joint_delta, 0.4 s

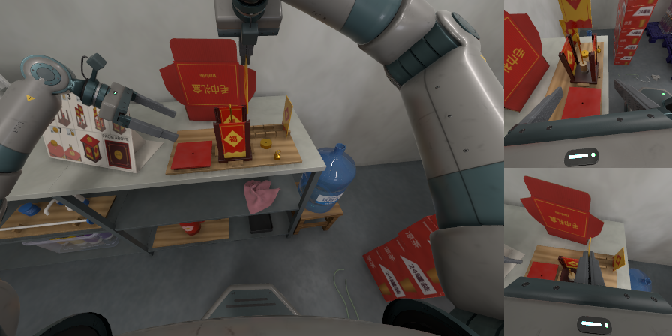R joints 105 16 -70 100 -116 101 72, 689 -1 1200, 70 6 -71, 8 -100 0, 2. L joints 59 56 -34 107 -74 79 -28, 606 238 1042, 22 -73 -64, -96 -29 0, 128. Torso joints 626. Base. Camera 134 0 1350, 67 -2 -74, -3 -100 0

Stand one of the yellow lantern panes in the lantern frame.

R499501495508503498509498 L500500500501500500500500 B500500500
